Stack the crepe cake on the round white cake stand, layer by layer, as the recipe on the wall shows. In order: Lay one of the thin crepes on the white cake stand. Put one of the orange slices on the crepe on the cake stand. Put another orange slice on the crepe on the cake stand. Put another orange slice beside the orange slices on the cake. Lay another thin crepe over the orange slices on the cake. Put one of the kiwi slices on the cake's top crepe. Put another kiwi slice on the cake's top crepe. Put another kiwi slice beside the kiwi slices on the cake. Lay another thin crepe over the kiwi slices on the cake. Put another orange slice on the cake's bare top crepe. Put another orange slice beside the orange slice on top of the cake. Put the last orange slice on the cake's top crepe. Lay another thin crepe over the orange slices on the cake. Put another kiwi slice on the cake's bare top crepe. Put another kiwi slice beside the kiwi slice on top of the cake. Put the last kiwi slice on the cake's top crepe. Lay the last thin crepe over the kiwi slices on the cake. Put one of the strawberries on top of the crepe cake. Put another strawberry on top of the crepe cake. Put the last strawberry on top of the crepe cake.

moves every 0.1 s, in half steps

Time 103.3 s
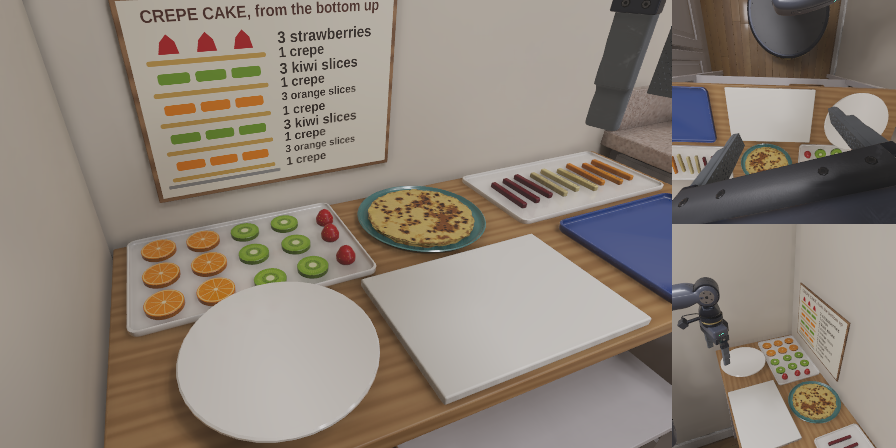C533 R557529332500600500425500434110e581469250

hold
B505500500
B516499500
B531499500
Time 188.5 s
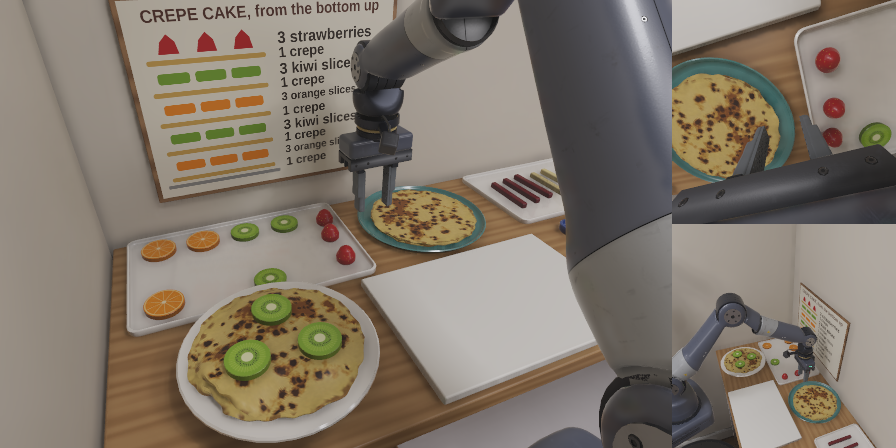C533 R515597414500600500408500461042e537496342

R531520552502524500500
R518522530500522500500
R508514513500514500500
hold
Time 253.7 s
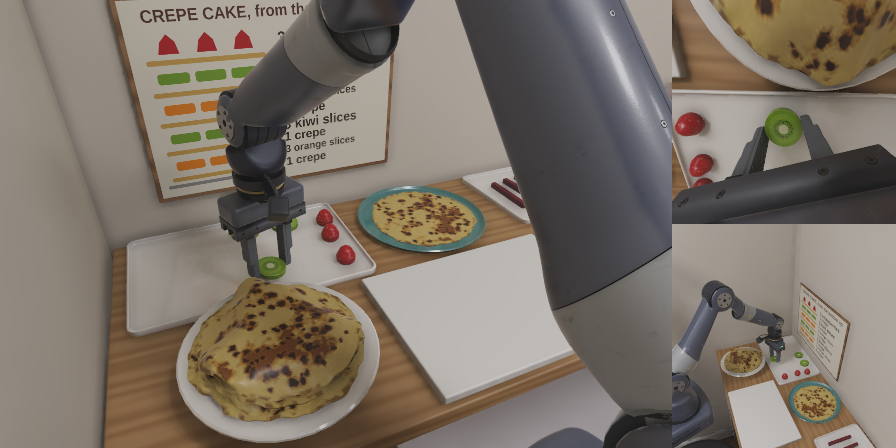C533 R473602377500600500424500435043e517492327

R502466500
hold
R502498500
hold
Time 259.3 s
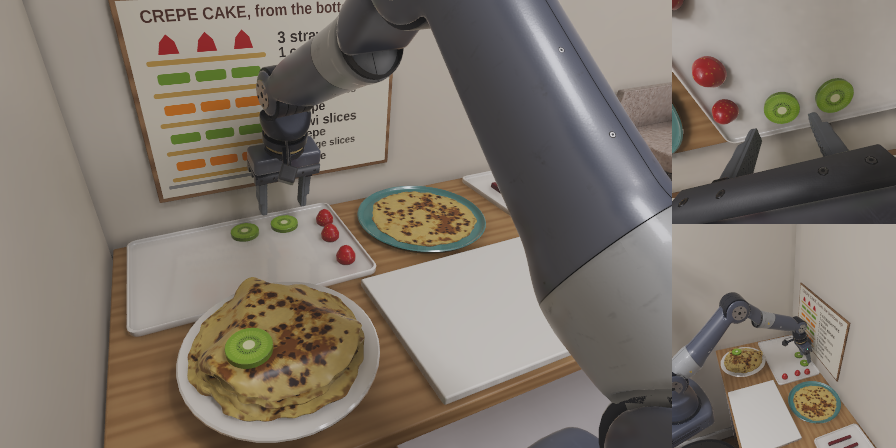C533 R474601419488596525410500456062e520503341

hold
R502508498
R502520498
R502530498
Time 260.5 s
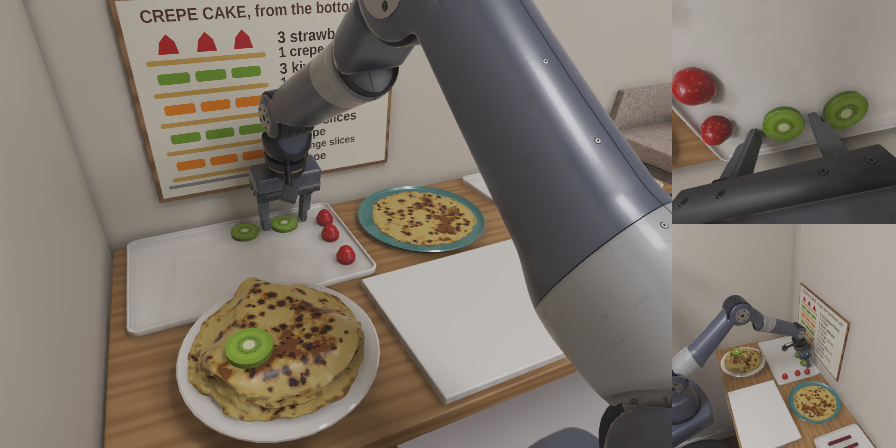C533 R474609418488596525410500456062e519506343

hold
hold
hold
hold
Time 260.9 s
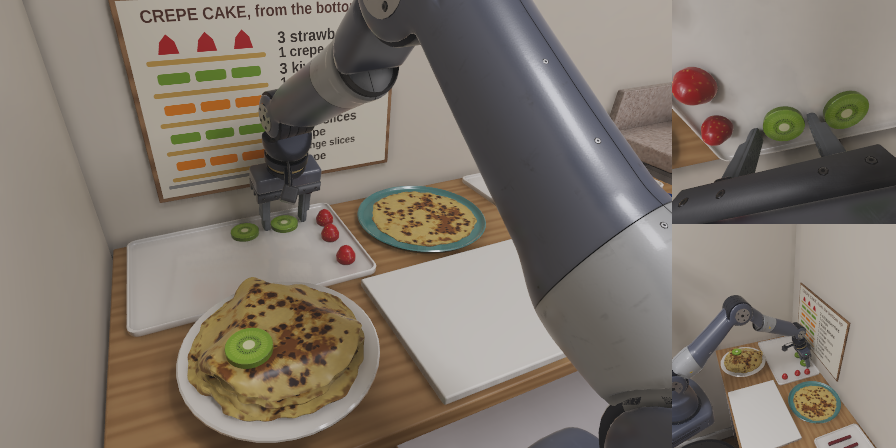C533 R474609418488596525410500456055e519506343

hold
hold
R502498498500500500493
hold
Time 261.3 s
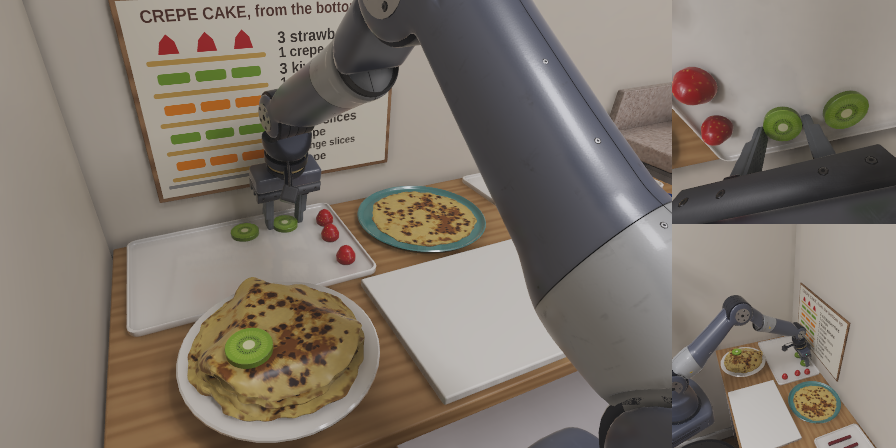C533 R474609418488596525410500456045e519506343

hold
R500500500
R500500500500500500490
hold
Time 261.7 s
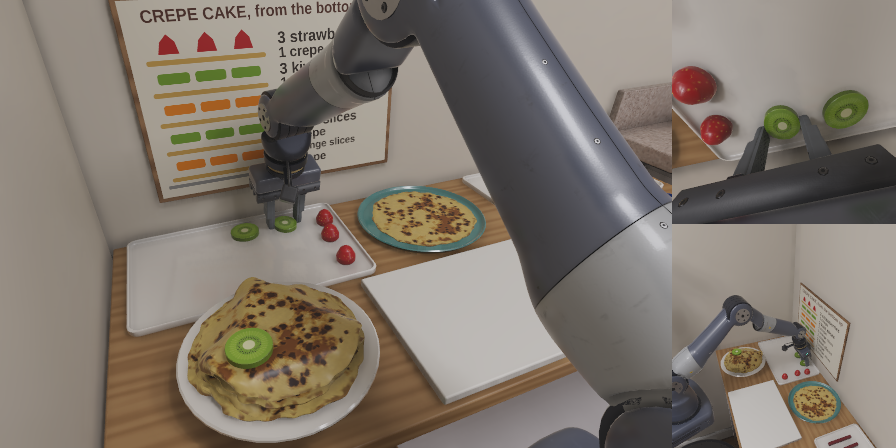C533 R474609418488596525410500456041e518506343

hold
R502498498500500502505
hold
R502498500
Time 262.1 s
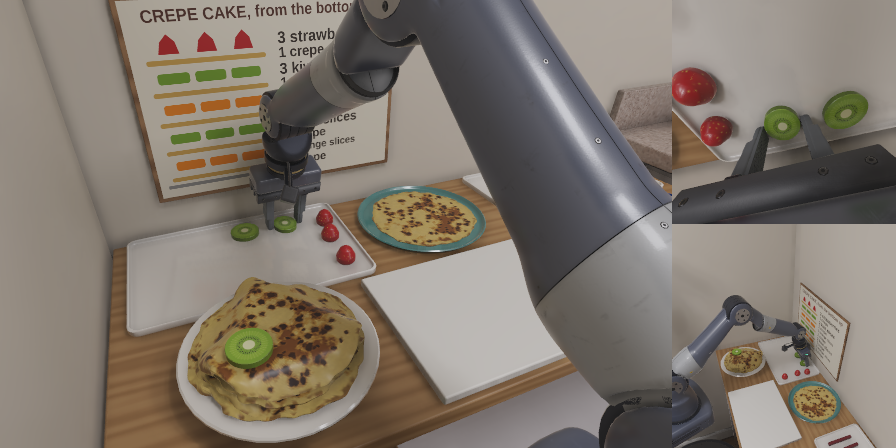C533 R474609418488596525410500456044e519506343

R502498498
R502498498
R502498498500500500497
R502498500500500500509
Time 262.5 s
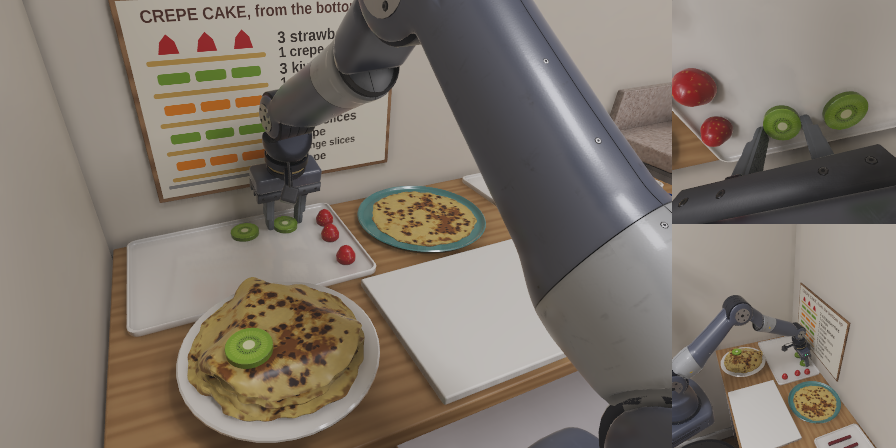C533 R474609418488596524410500456043e519506343

hold
hold
R502482498
R500464498
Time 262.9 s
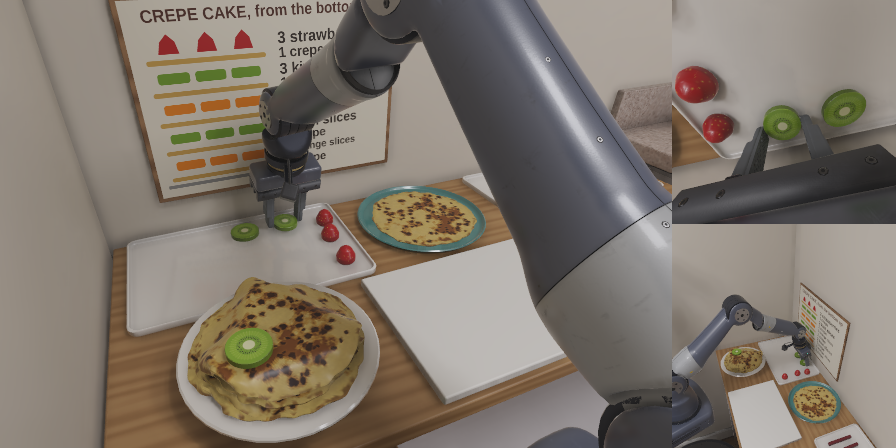C533 R474608418488596524410500456043e519506343

R500450500
R502450500
R502466500
hold
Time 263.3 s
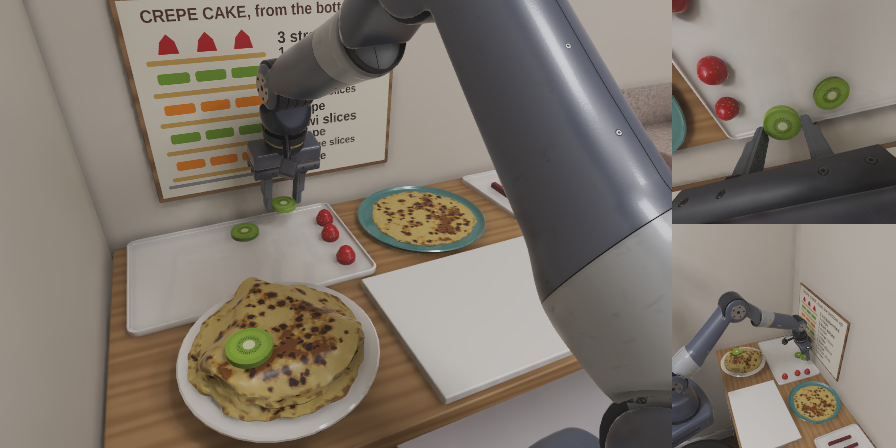C533 R474599418488596524410499456043e521502340

hold
R502498498
R503496494
R507490475500498500500
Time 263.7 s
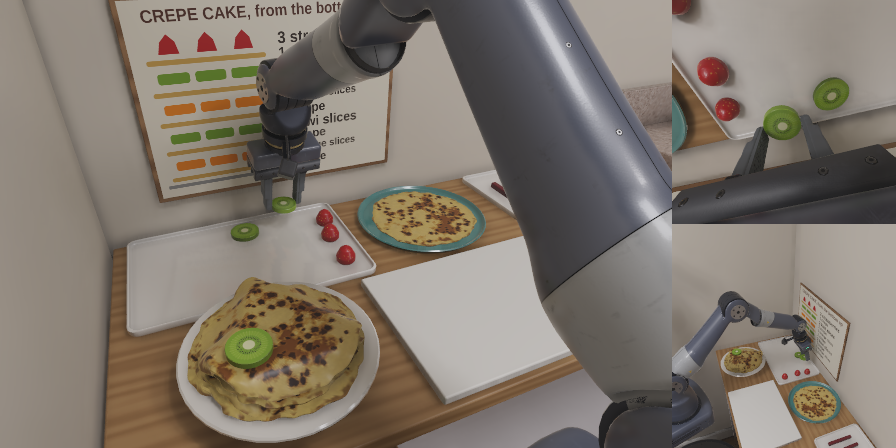C533 R474599418488596524410499456043e521501340

R512484452500496500500
R516476429500494500500
R520472414500494500500
R522470408500494500500
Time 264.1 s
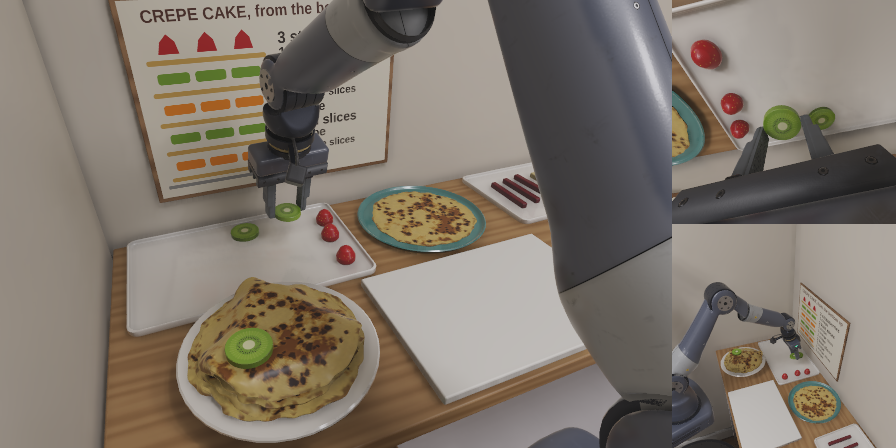C533 R478593402487596524412500453043e524491330

R521470406500494500500
R521470404500494500500
R523472406500494500500
R523474404498494500500
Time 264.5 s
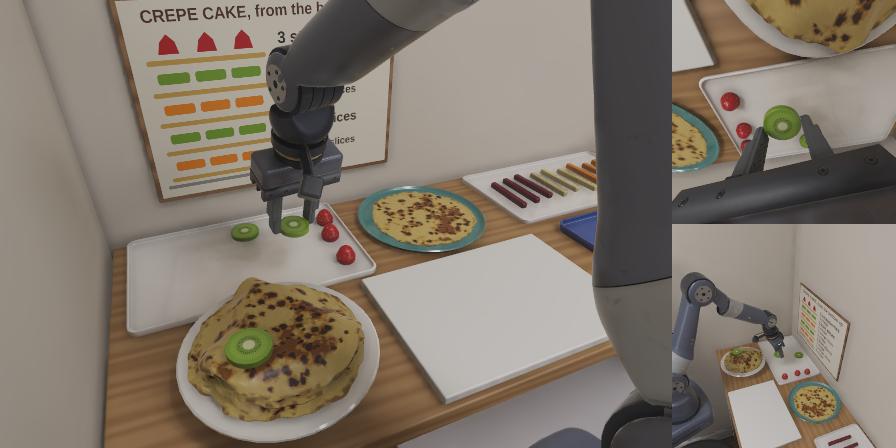C533 R482588384485596524414500449043e531480315

R523476404498494498500
R523484402500494498500
R523494402500494500500
R523498404498494500500
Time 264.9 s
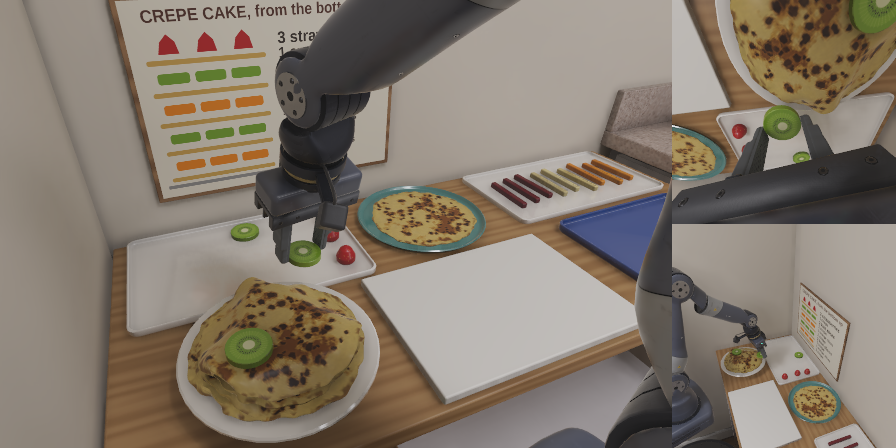C533 R488585359484596524417500445043e539473300

R523498402498494500500
R523500404500494500500
R522506410500494500500
R517518431
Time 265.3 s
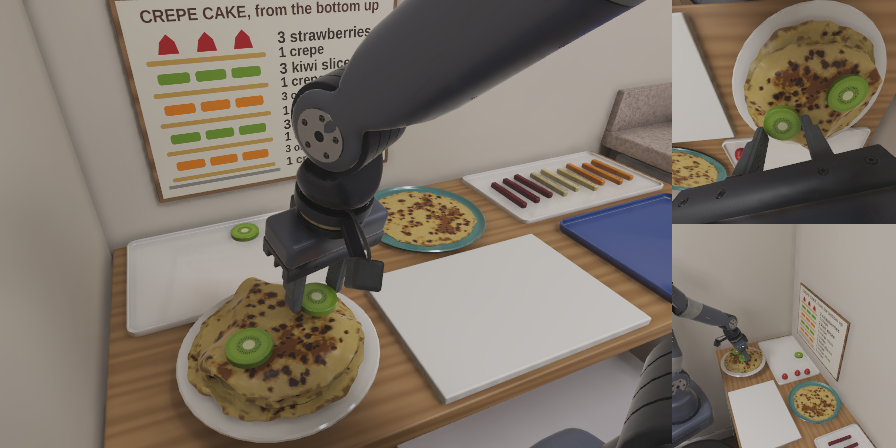C533 R493585339483596523419500441043e548470288

R510530456
R505528479
R501520494498500500519
R500510500
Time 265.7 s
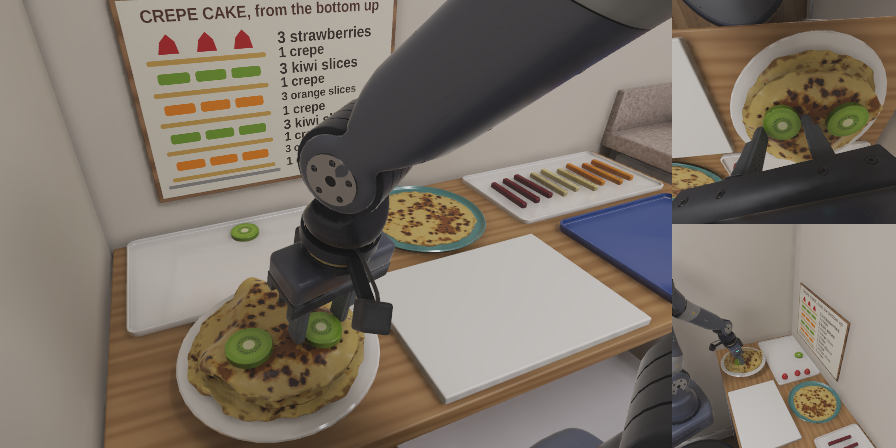C533 R493591335483596523419500441049e547470288

hold
hold
hold
hold
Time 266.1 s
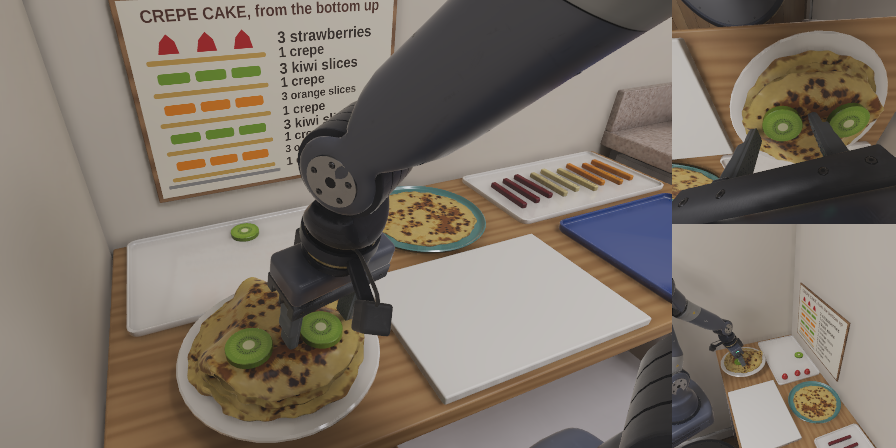C533 R493591335483596522419500441062e547470288

hold
hold
hold
R500500502
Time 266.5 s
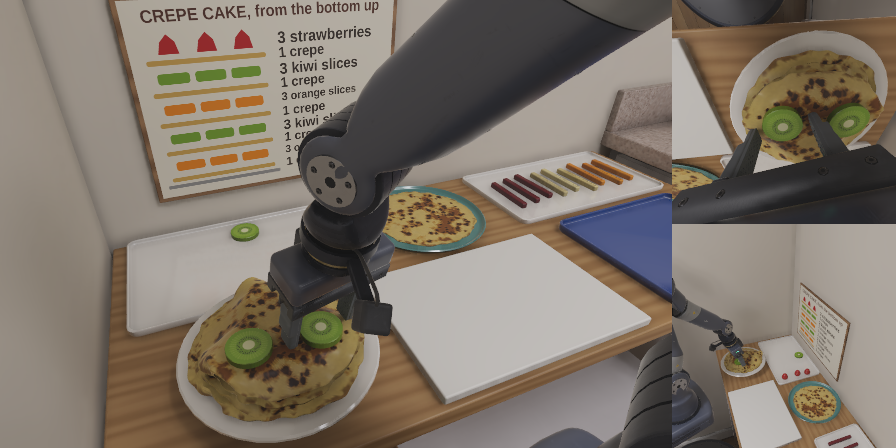C533 R493591335483596522419500441062e547470288

hold
hold
hold
R495478511
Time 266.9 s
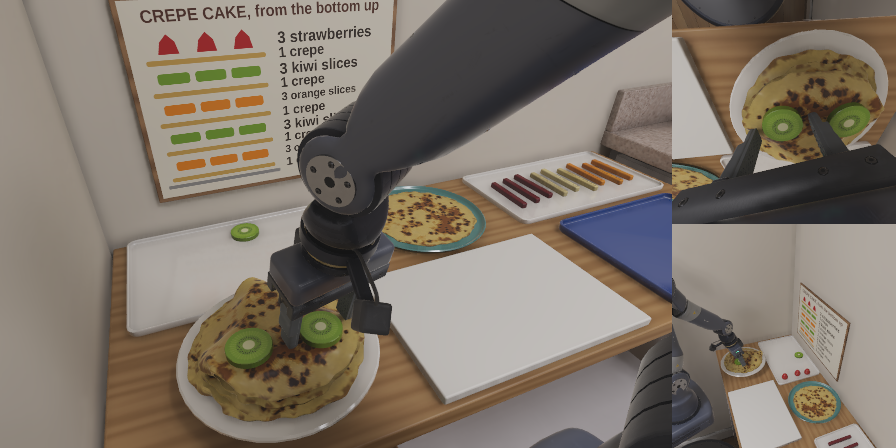C533 R493591335484596522419500441062e547470288

R489460526
R475466554500502498500
R463484580498506498500
R459496595498508498500
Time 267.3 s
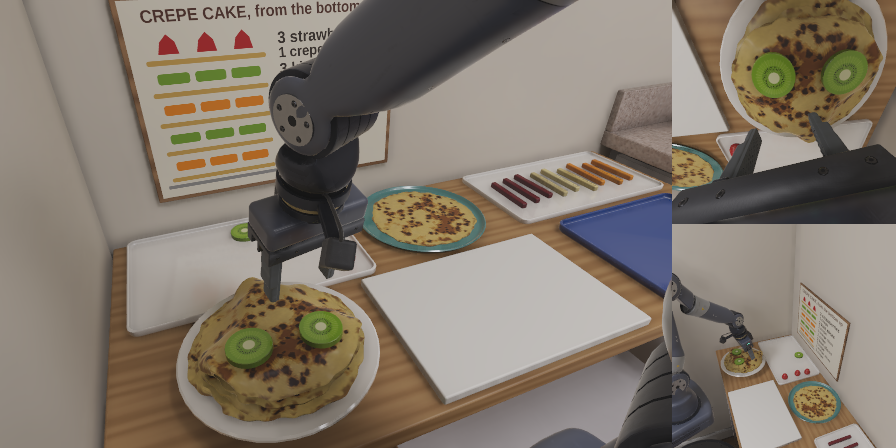C533 R487585349485596522417500444062e544471292

R459498597498508498500
R457500597498508500500
R457502595500508500500
R459506595500508500500
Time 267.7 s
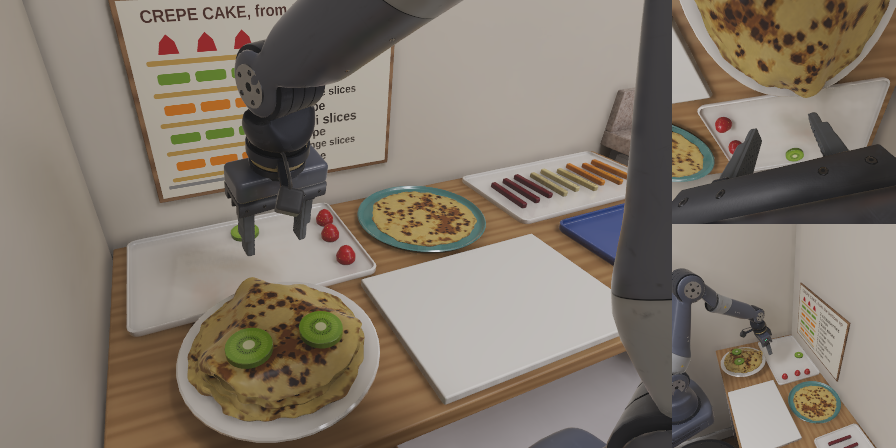C533 R477585370487597521414500449062e532477306

R458512593500508500500
R458522591500508498500
R460532590500508498500
R460536590498508500500
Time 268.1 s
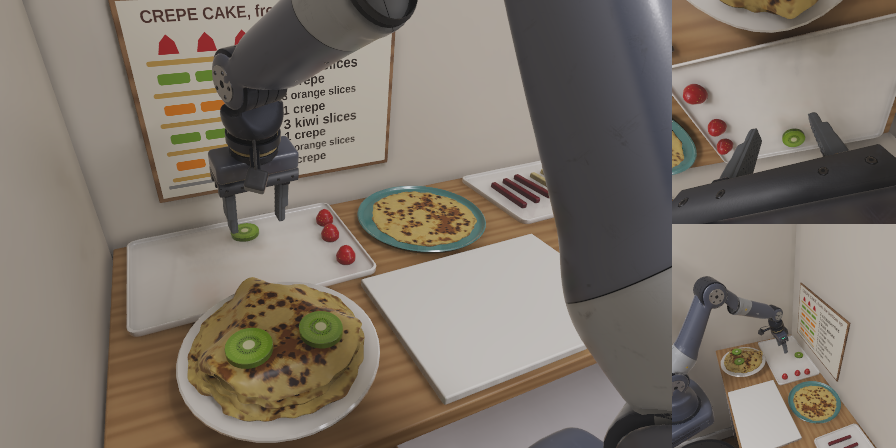C533 R467591390490597520411500454062e522487322

R460534588498508500500
R463534582500508500500
R468530573500508500500
R476528558500508500500
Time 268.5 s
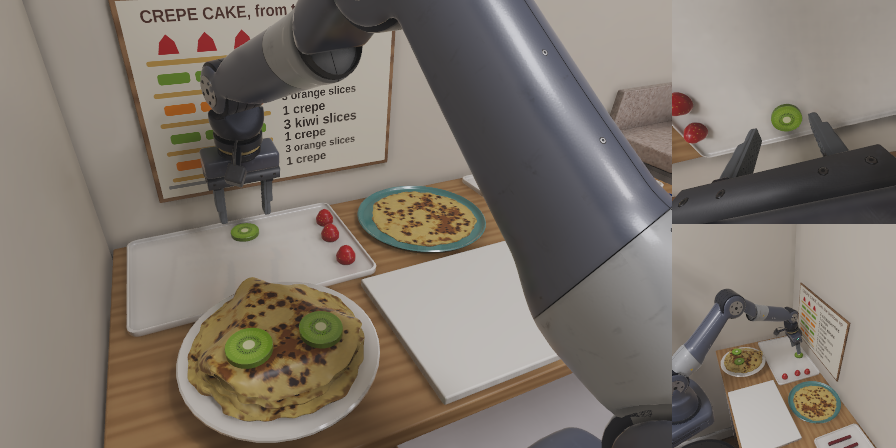C533 R459598407492598519409500460062e513502336

R483524539500506500500
R492512517
hold
R502498500
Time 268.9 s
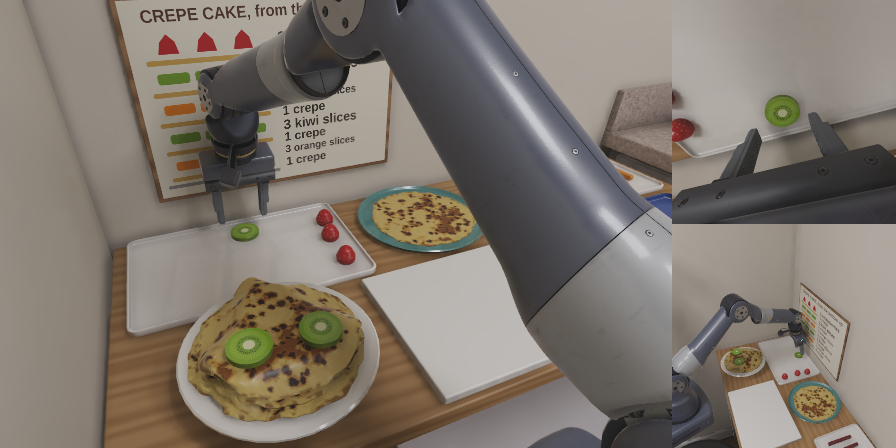C533 R457601411492598519408500461062e510508339

hold
R502500500500502500500
R502508500
R502518500
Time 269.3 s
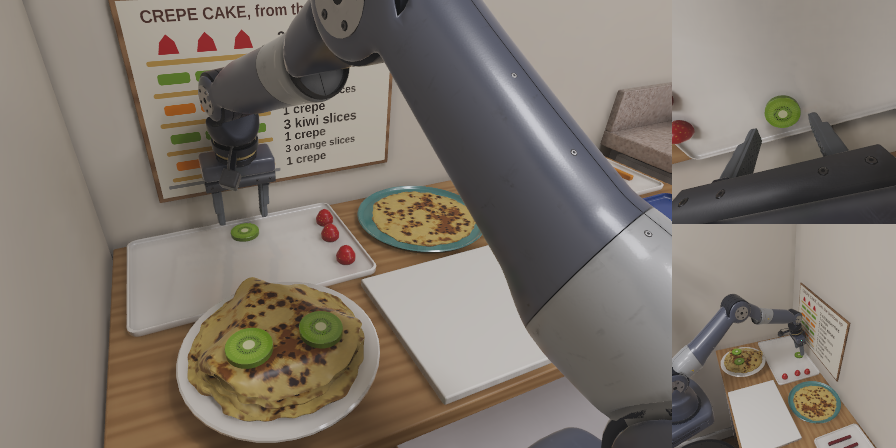C533 R457603411492598519407500462062e510509340

R502528500
R502532500
R502526498
R502514498
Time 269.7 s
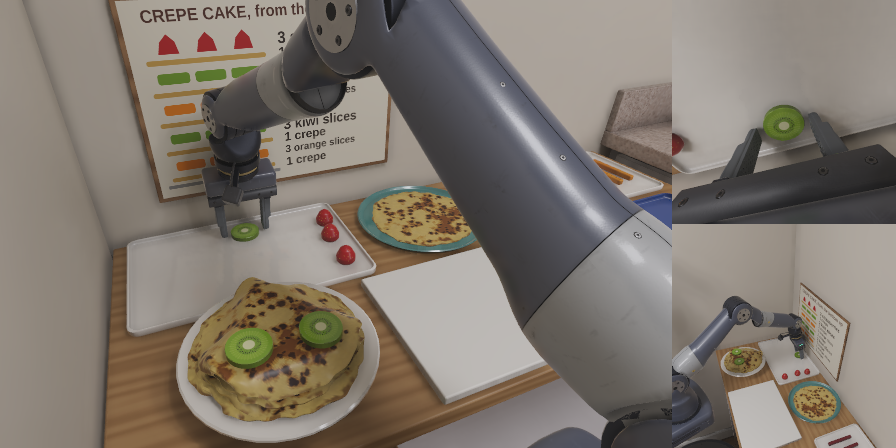C533 R457609411492598519407500462062e509512341

R502506498
hold
hold
R502498500500500500485
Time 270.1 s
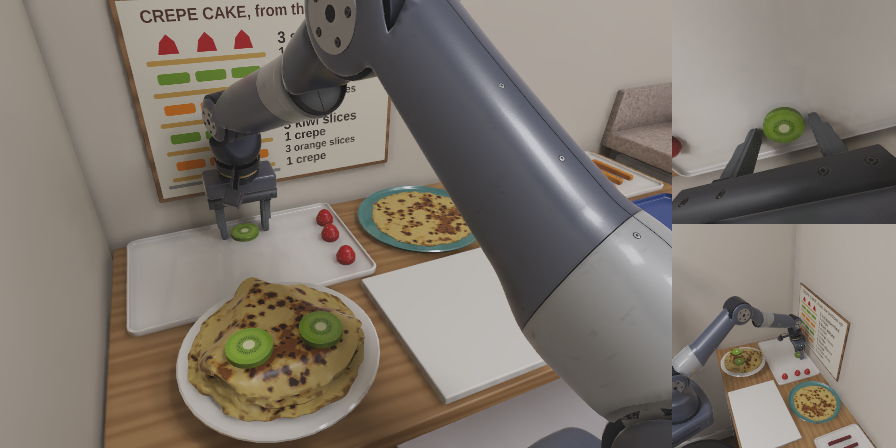C533 R457609411492598519407500462062e509512341

hold
hold
hold
R502498500500500502493
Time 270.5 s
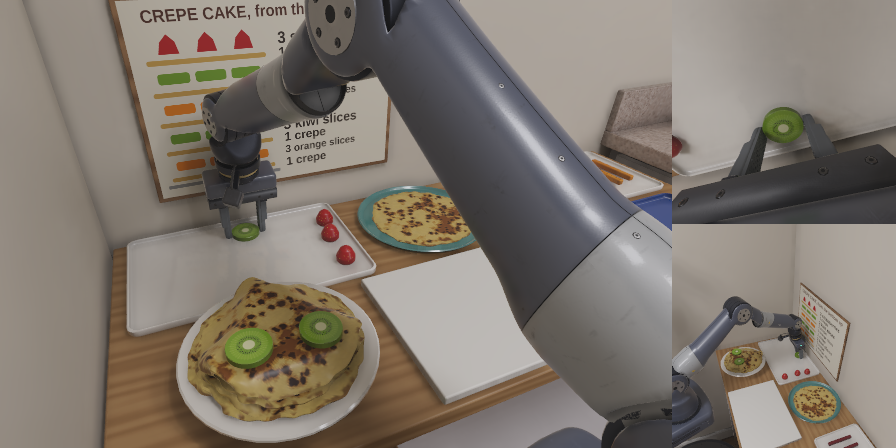C533 R457609411492598519407500462049e509512341

hold
R502498498500500500500
hold
hold
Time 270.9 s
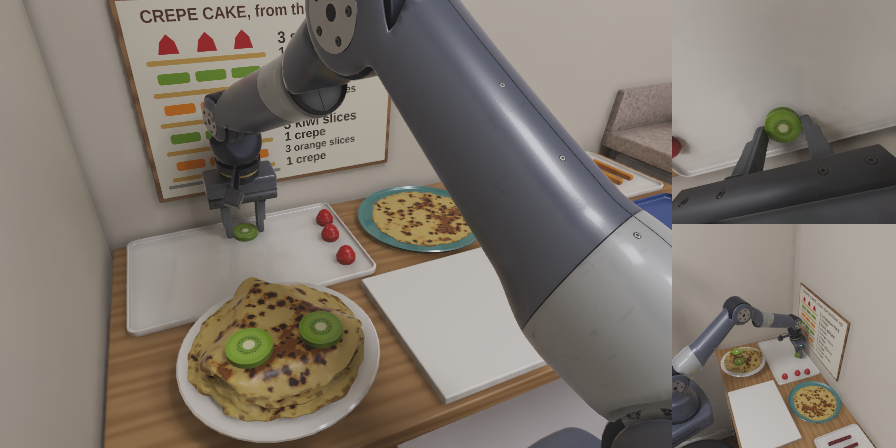C533 R457609411492598519407500462044e509512341

hold
hold
hold
hold
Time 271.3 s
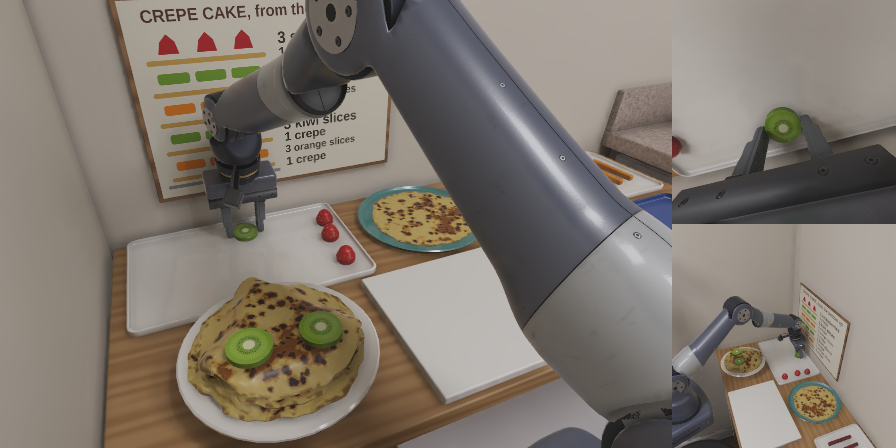C533 R457609411492598519407500462043e509512341

hold
hold
hold
hold
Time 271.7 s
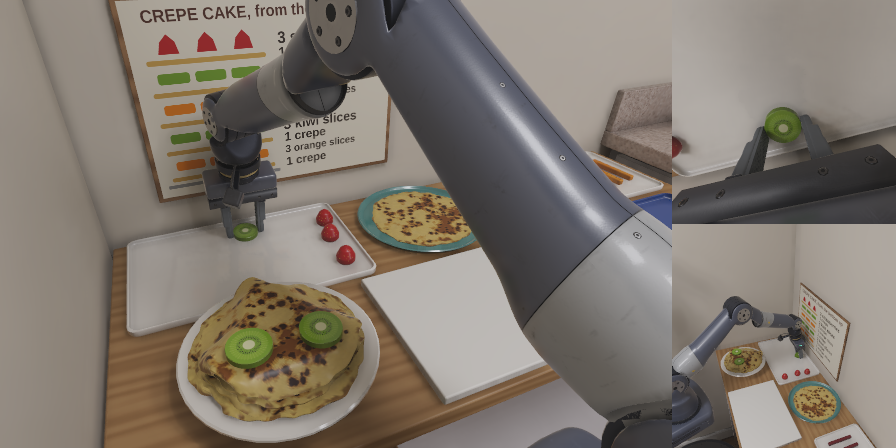C533 R457609411492598519407500462043e509512341

hold
hold
hold
hold
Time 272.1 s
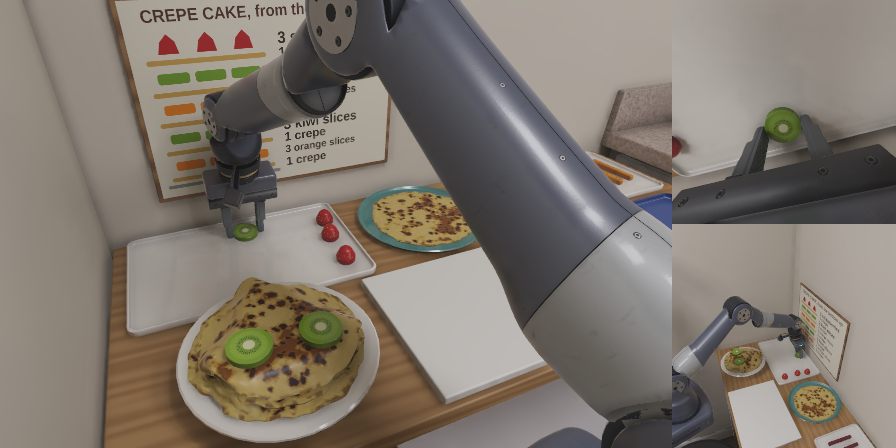C533 R457609411492598519407500462043e509512341

R502482500
R502466500
R502452500
R502448500
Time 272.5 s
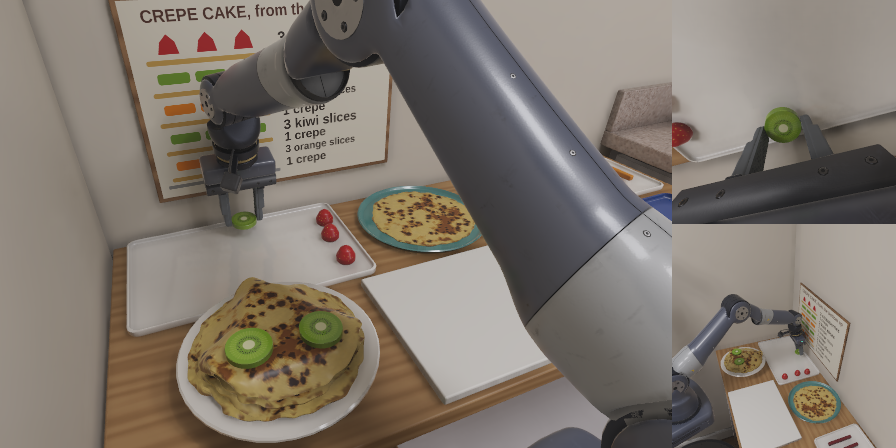C533 R457602411492598519407500462043e510509340

R502464500
hold
hold
hold
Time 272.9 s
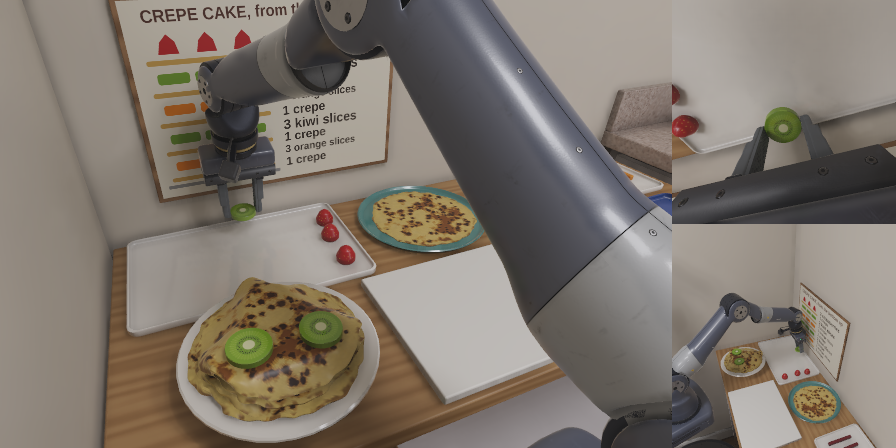C533 R457599411492598519407500462043e511507339

hold
hold
R502498498
hold
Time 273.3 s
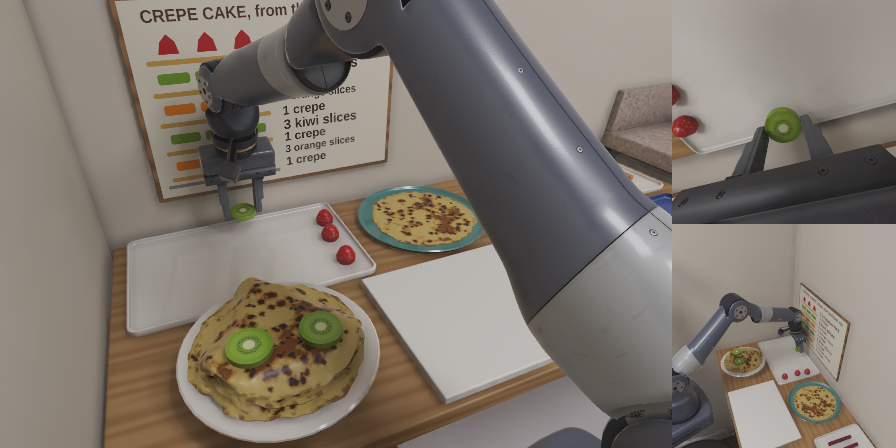C533 R457599411492598519407500462043e511507339

hold
R502498498
hold
hold
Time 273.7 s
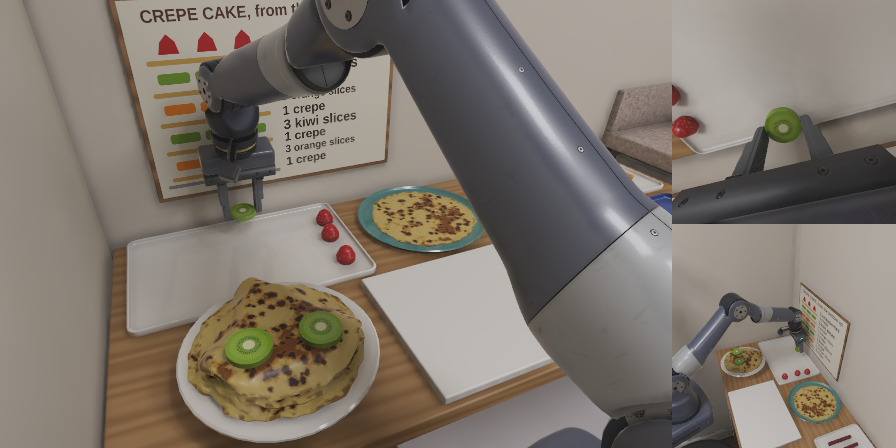C533 R457599411492598519407500462043e511507339

R502498500
R506494487
R513486464
R522476438
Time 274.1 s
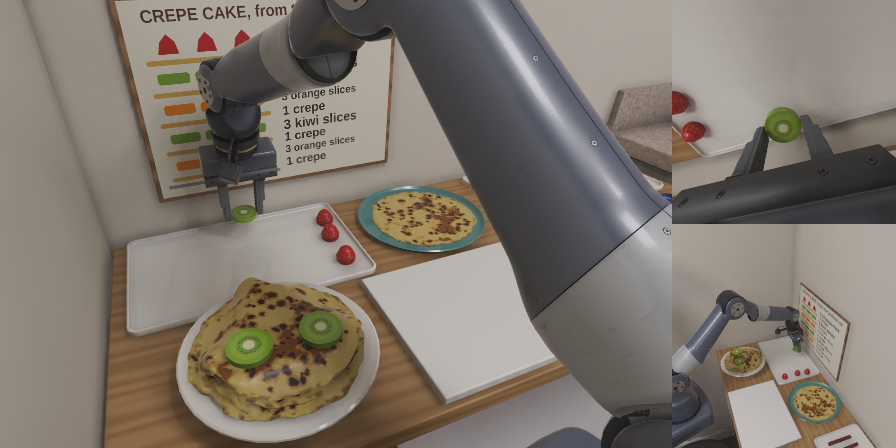C533 R458598407492598519407500462043e512504337

R527470420
R530466407
R531464403
R533466403
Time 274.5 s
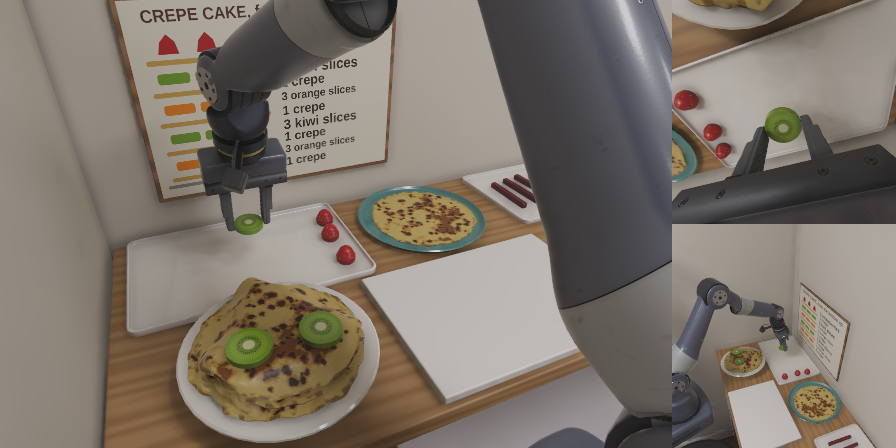C533 R465590386492598520407500462043e519489323

R533468405
R533472403
R533480401
R533490401
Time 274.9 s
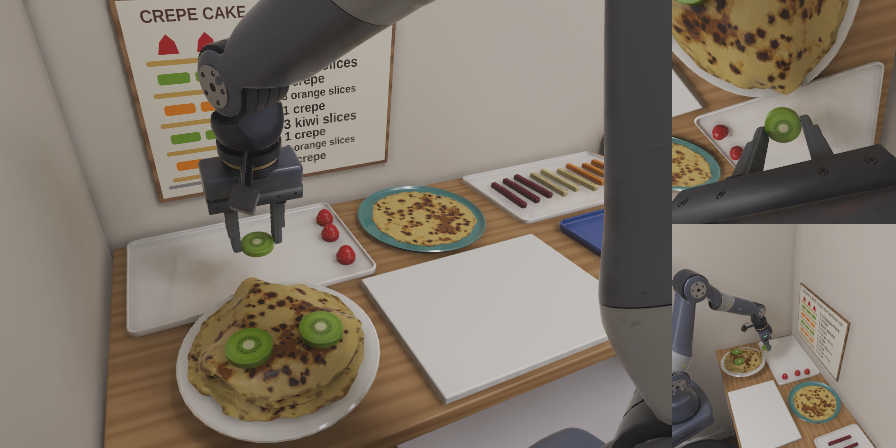C533 R473585365492598520407500462043e528479308

R533496401
R529508415
R522524438
R511532466
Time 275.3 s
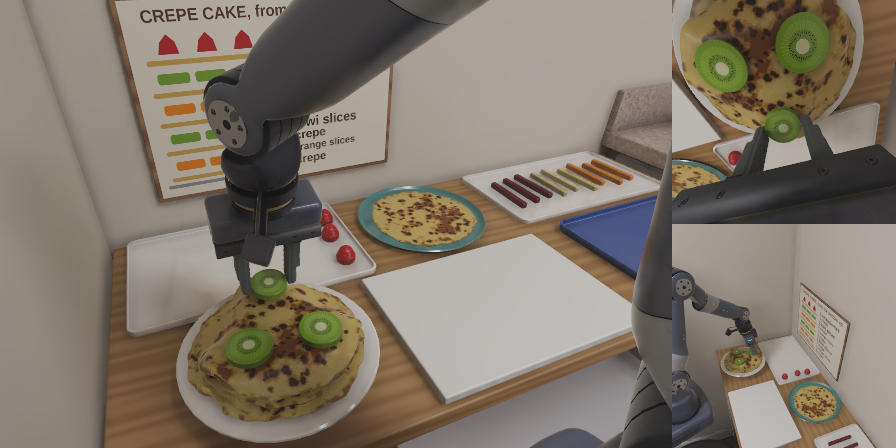C533 R478588348492598520407500462043e533474299

R504524485
R502514498500500500519
hold
hold
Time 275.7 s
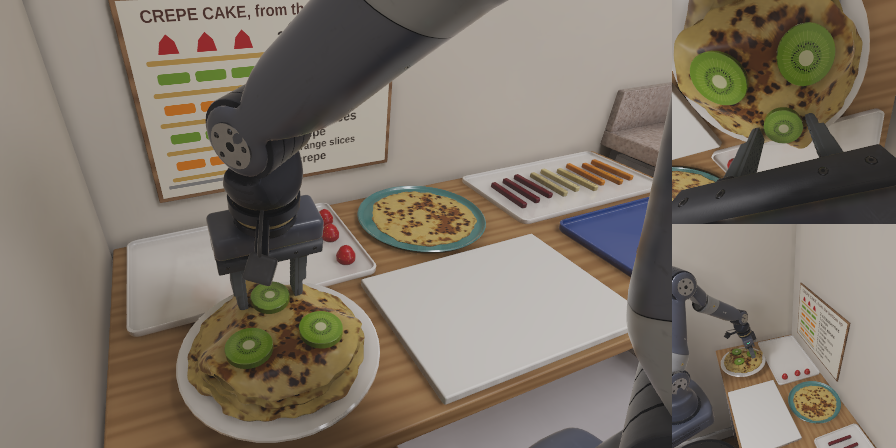C533 R478591348492598520407500462060e532475299

hold
hold
hold
hold
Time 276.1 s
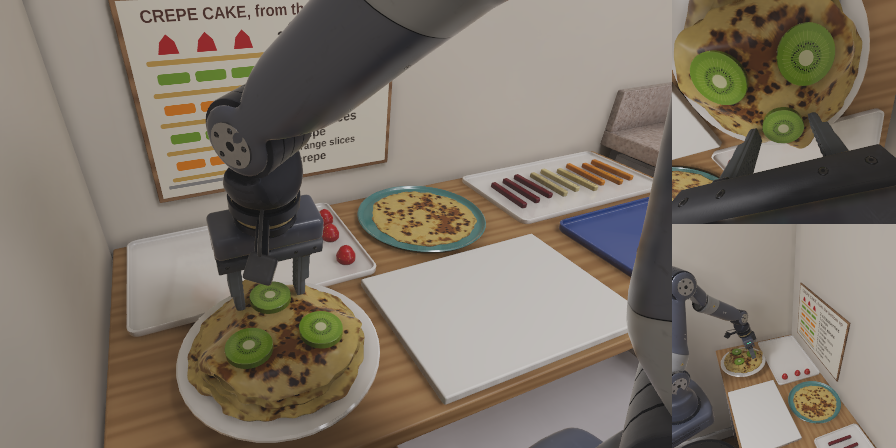C533 R478591348492598520407500462062e532475299

R502500500
hold
hold
R508478511
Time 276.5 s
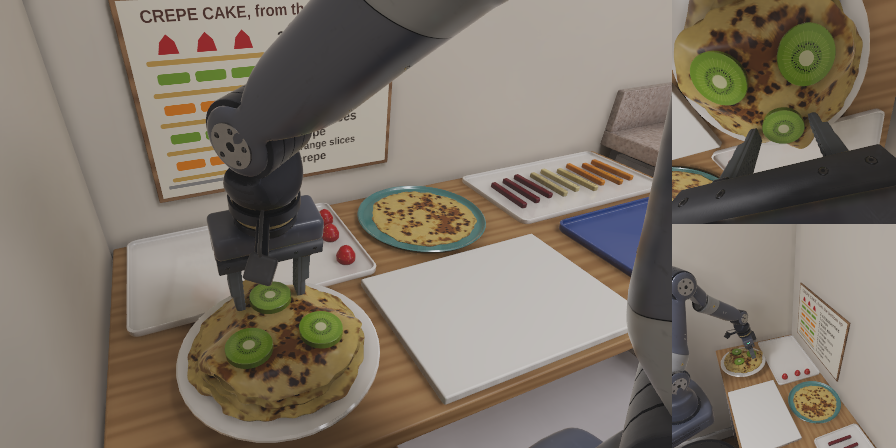C533 R478591348492598520407500462062e532475299

R516460526500500500480
R531466552498502498500
R545484577494502497500
R553496590494504497500
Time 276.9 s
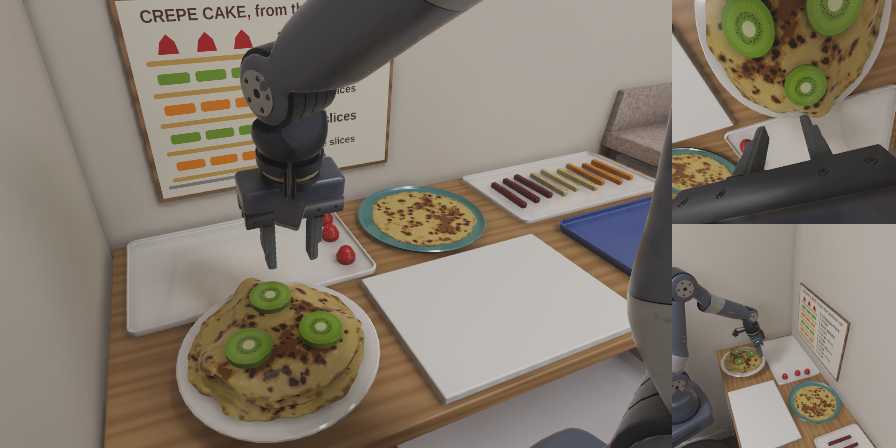C533 R484585358493598517407500463042e536474302

R553500592494504497500
R553508590494504497500
R553514590495504497500
R553520588495504497500
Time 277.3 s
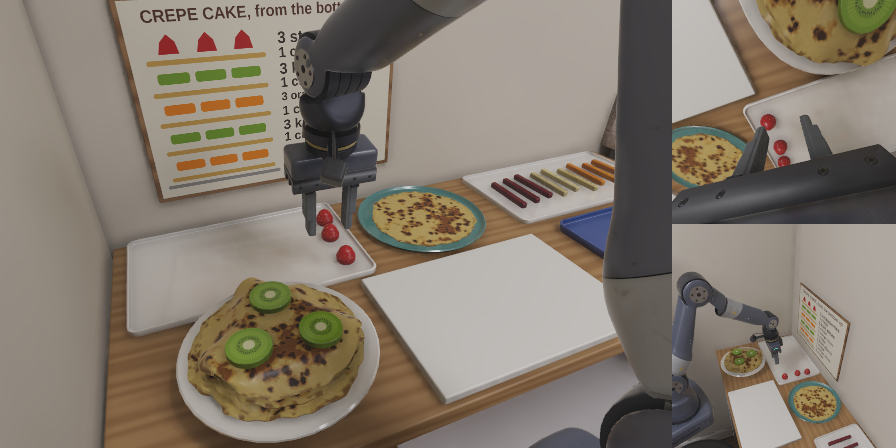C533 R497587381496599512406500466042e535478314

R550524586495504497500
R551526588495504497500
R551524588495504497500
R553524588495504497500
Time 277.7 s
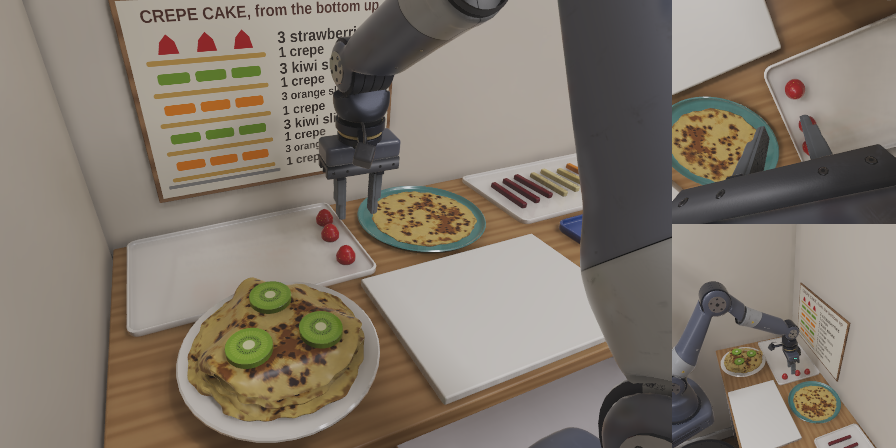C533 R506592399498600508405501469042e536486329

R550524586495504497500
R547524580495504497500
R542524571495504497500
R531526548495504497500
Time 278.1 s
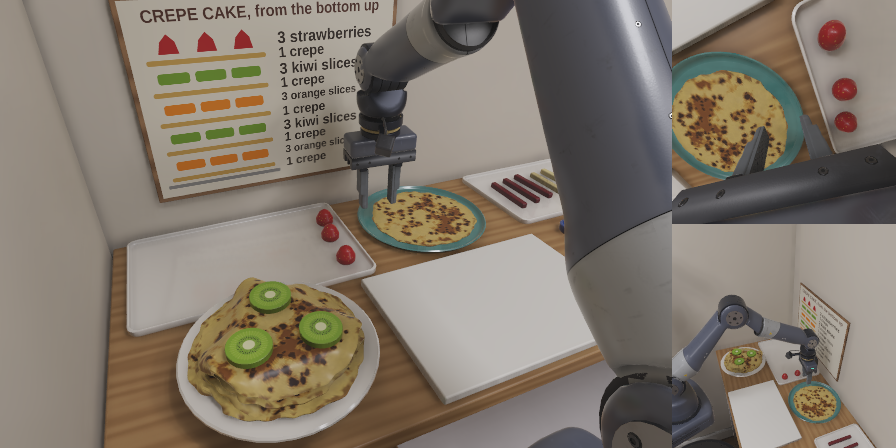C533 R517599418501600503404502472042e538497344

R518526528495504497500
R508516511
R502504502
R502498498500500500500
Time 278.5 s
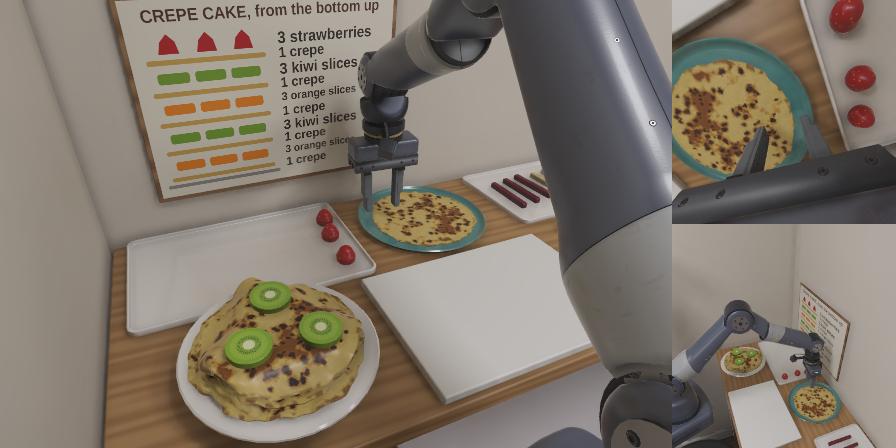C533 R519602420503600501404503473042e538502348

hold
hold
R501510496500500500488
R503522494
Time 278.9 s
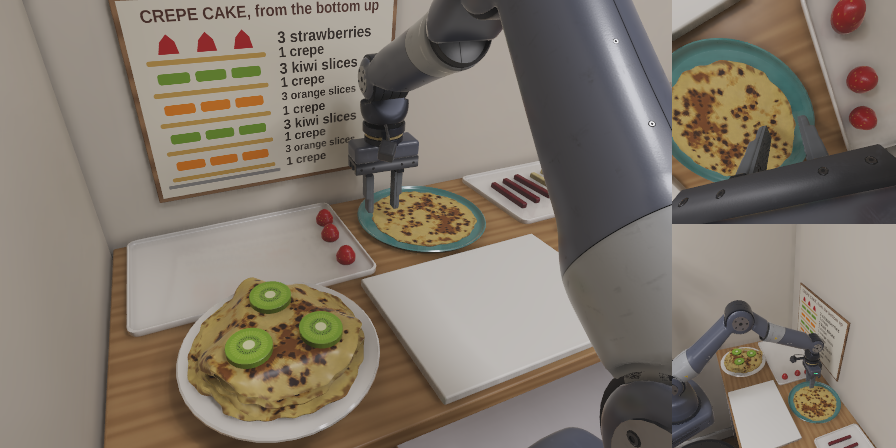C533 R519603420503600501404503473033e538502348

R503532495
R502534498
R502528498
R502514498500500500494
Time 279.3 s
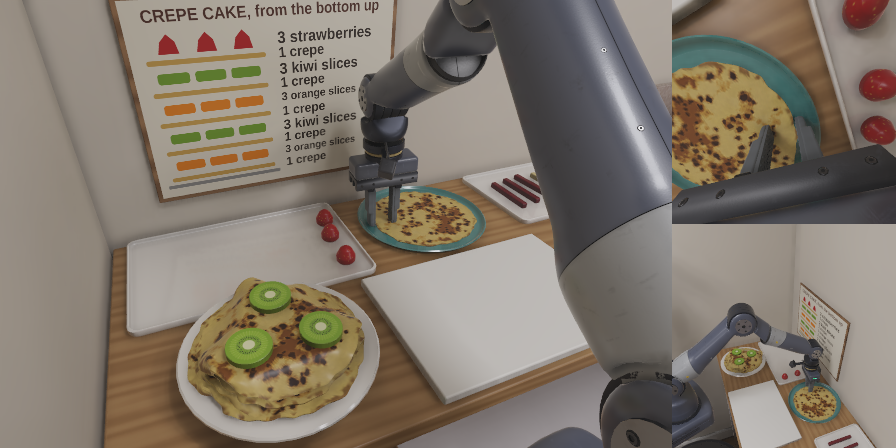C533 R519610420503600501404503473030e537505350

R504504497
R506504499500500500492
R508504499500500498500
R506504499
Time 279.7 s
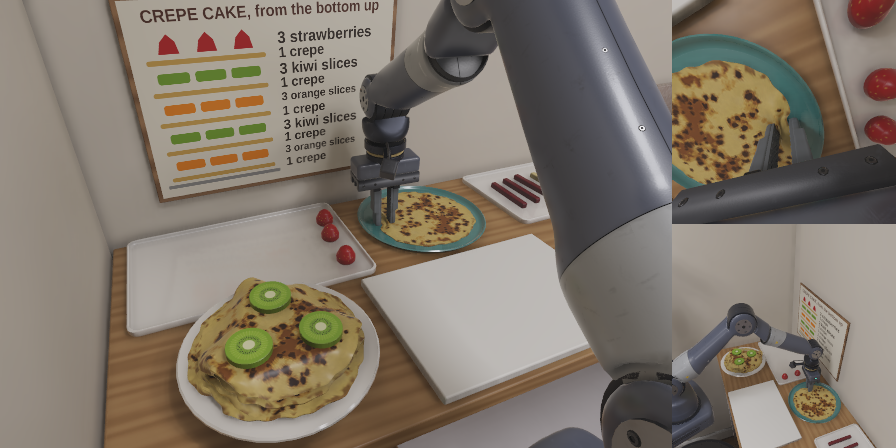C533 R520610420504600501404504473016e538505351

hold
R504504499500500502496
R506502499499500508500
R508502499496500517494
